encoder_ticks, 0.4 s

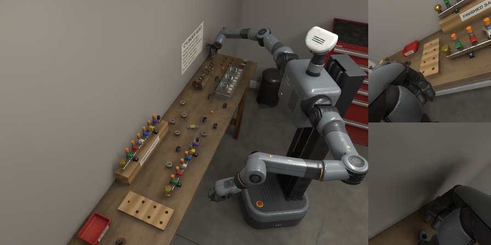R joints 13 93 -43 44 -97 46 -113, 378 -833 30, 11 0 -99, -9 -100 -1, 28, tips 16 25 123, 26 69 125, 6 69 125, -13 41 67. L joints 4 93 -5 108 81 -52 19, 560 464 162, 0 0 -100, -100 7 0, 41, tips 17 -18 124, 26 -75 124, 6 -76 125, -13 -40 67. Torso joints 664. Base. Camera 770 1046 1194, -6 -71 -71, -100 9 0
2194,3104,1562,2554,942,2575,768,28,16,25,123,26,69,125,6,69,125,-13,41,67,2089,3102,1986,3276,2965,1457,2266,41,17,-18,124,26,-75,124,6,-76,125,-13,-40,67,664,0,0,2048

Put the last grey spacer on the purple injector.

2200,3087,1558,2540,932,2568,769,28,16,25,123,26,69,125,6,69,125,-13,41,67,2089,3102,1985,3276,2965,1457,2266,41,17,-18,124,26,-75,124,6,-76,124,-13,-40,66,664,0,0,2048
